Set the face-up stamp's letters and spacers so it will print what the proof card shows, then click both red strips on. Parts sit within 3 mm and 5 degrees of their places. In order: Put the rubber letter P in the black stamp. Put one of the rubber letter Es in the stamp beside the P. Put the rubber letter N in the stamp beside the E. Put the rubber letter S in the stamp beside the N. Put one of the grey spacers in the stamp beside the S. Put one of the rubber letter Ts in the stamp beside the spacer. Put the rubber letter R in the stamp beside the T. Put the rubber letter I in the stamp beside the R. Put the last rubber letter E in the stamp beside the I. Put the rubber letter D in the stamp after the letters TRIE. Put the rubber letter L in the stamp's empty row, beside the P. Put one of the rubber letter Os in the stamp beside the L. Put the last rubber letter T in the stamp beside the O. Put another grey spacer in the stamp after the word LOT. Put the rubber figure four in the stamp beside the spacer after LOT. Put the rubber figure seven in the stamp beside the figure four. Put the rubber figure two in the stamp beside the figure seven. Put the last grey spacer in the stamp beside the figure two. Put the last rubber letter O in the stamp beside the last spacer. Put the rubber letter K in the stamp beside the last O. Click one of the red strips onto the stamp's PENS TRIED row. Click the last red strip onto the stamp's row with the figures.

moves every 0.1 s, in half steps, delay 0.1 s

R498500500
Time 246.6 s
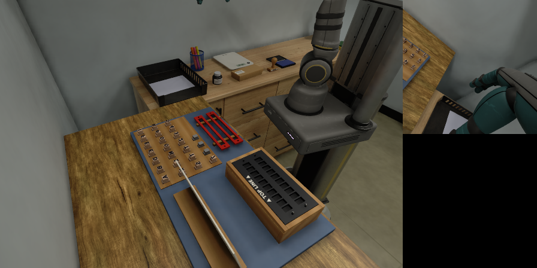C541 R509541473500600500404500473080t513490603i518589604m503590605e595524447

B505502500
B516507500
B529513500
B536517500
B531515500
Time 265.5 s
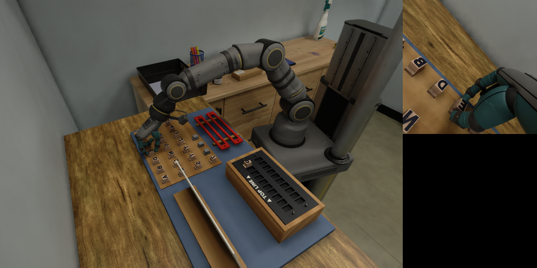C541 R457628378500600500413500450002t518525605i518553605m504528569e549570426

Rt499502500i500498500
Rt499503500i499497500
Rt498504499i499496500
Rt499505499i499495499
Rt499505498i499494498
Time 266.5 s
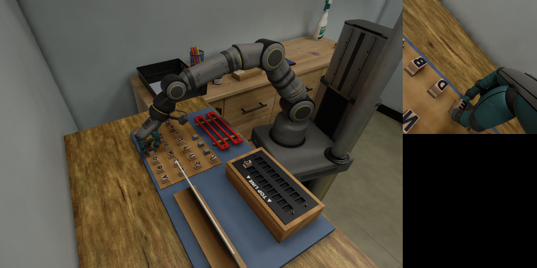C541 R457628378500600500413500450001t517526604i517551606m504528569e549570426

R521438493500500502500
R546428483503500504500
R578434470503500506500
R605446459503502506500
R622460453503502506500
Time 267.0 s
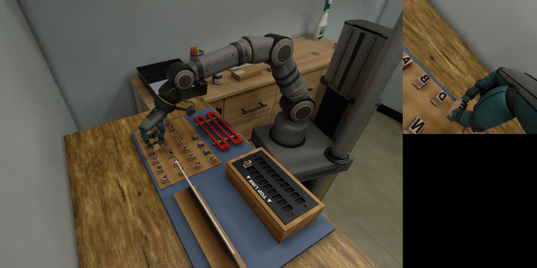C541 R467616375498600501413499451001t517526604i518551606m504528569e558565426

R630466449503502504500
R634468449505500503500
R634468449505500503500
R634468449505500505500
R632468449503502506500
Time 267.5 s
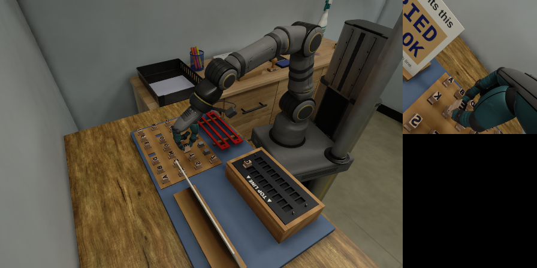C541 R492610365494600504413497451001t517526604i518551606m504528569e578558427

R632470449503502506500
R632472449503502504500
R634480449505502503500
R632488449505502503500
R621500455505502505500
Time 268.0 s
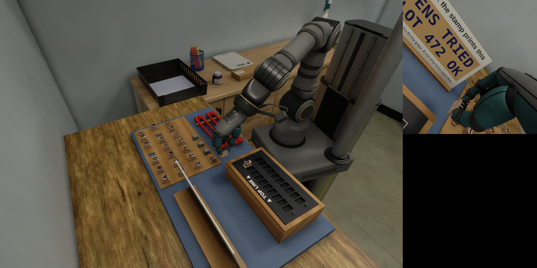C541 R518605355490599506412494452001t517526604i518551606m504528569e590557430

R601510462503500506500
R569522475503500506500
R537530488503500504500
R514528496503502504500
R502520500
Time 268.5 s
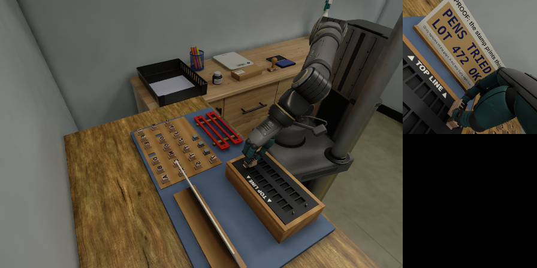C541 R531609350486599508412492452001t517526604i518551606m504528569e594557431

hold
R498504502
hold
hold
hold
R498506502499500504500
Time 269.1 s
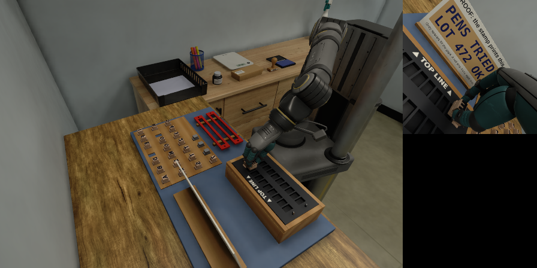C541 R532610350486599509412492453001t517526604i518551606m504528569e594557431

R498510502499500508500
R498512502
R498510502
R500508502
R500504500498500500500
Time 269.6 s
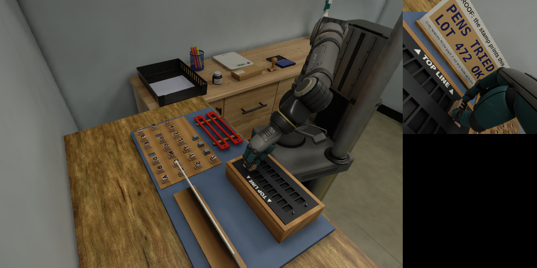C541 R532612350482598508413488453001t517526604i518551606m504528569e594557431

R500502500495500493500
R496504503490500485500
R493508505486500478500
R491510505484500476500
R491508505
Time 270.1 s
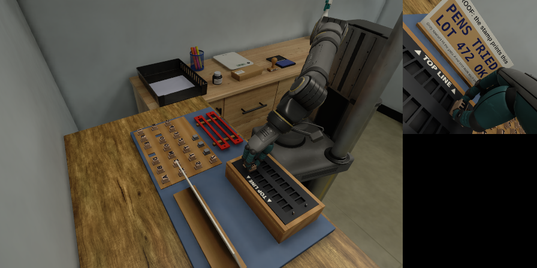C541 R531613350491600502412493454000t517527604i518551606m504528569e595557432

hold
R496502503
hold
hold
hold
Rt503494500i500506500
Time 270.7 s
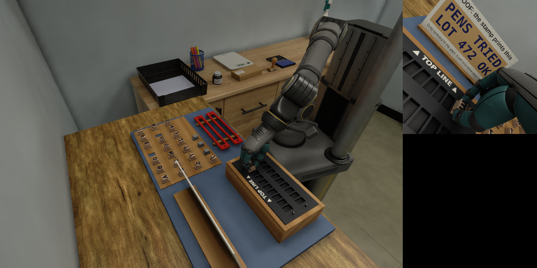C541 R531614350495600500411495454001t517526604i518551606m504528569e594557432

Rt506489499i500511500
Rt508484498i500514499
Rt503492500i500507500
Rt498501501i500499500
Rt495506501i500495500
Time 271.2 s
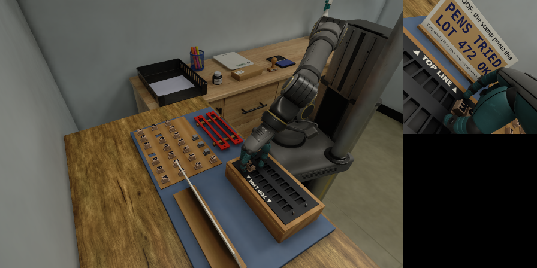C541 R531614351495600500411495454018t523514604i518562605m504528569e594557432

Rt496506501
hold
hold
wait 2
R496482503
R489468506500498498500
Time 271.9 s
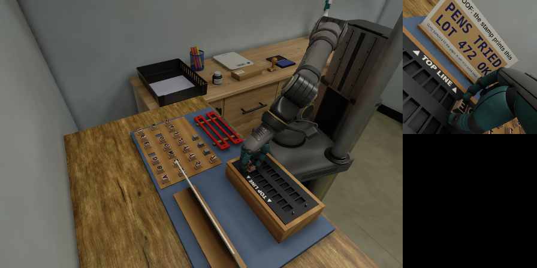C541 R531614351495600500411495454010t519520605i518558605m504528569e594557432

R460464518
R426472534
R396488547500500498500
R379500555500500498500
R371514558500500498500
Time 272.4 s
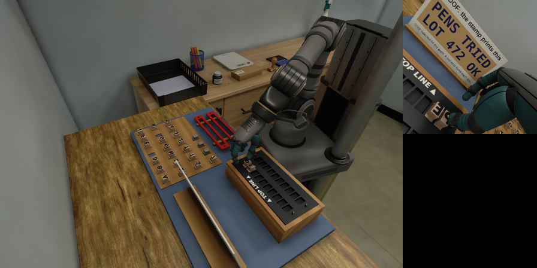C541 R520609355496600500412497453010t519520605i518558605m504528569e591557432

R370524561500498498500
R369530559500498498500
R369534559
R371534558
R373534558500500498500
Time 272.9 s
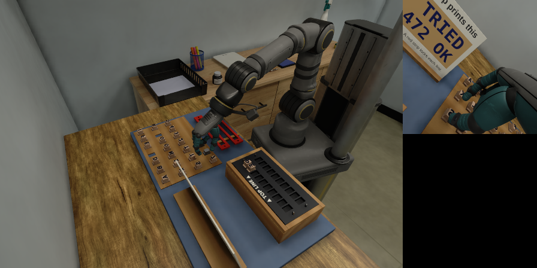C541 R496614366498600499412498452010t519520605i518558605m504528569e579558428

R383532555
R396532549500498498500
R425534536
R451534524
R476528512500500500500
